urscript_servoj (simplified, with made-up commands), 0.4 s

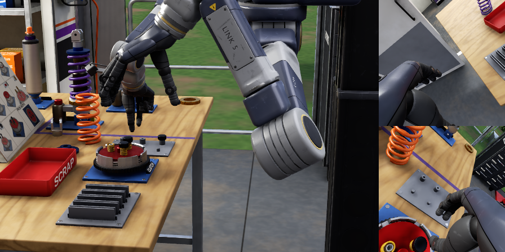R joints 19 92 -113 90 79 -102 159, 454 -172 115, 0 0 -100, 4 -100 0, 35, tips 15 22 124, 24 72 125, 6 72 125, -10 41 62, -22 39 56. L joints -85 -67 144 126 86 -111 16, 305 370 328, 0 0 -100, -100 0 0, 96, tips 15 12 123, 21 -106 124, 4 -106 125, -13 -107 122, -28 -104 102. Torso joints 561. Base. Camera 61 1433 603, 14 -95 -29, -99 -15 -1
right: servoj([0.3349, 1.6105, -1.9738, 1.5721, 1.3764, -1.7726, 2.7781])
right: rq_move(162)
right: set_thumb([0.015, 0.022, 0.124])
right: set_index([0.024, 0.072, 0.125])
right: set_middle([0.006, 0.072, 0.125])
right: set_ring([-0.010, 0.041, 0.062])
right: set_little([-0.022, 0.039, 0.056])
left: servoj([-1.4844, -1.1714, 2.5112, 2.2053, 1.5081, -1.9423, 0.2739])
left: rq_move(0)
left: set_thumb([0.015, 0.012, 0.123])
left: set_index([0.021, -0.106, 0.124])
left: set_middle([0.004, -0.106, 0.125])
left: set_ring([-0.013, -0.107, 0.122])
left: set_little([-0.028, -0.104, 0.102])
set_torso([0.561])
set_base([0.000, 0.000, 0.0000])

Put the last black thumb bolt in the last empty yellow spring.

right: servoj([0.6270, 1.6932, -2.0536, 1.8780, 1.1545, -1.6053, 2.5556])
right: set_thumb([0.015, 0.021, 0.124])
right: set_index([0.024, 0.071, 0.125])
right: set_ring([-0.010, 0.041, 0.065])
right: set_little([-0.021, 0.039, 0.059])
left: servoj([-1.4842, -1.1696, 2.5095, 2.2052, 1.5067, -1.9415, 0.2729])
set_base([0.000, 0.000, 0.0001])
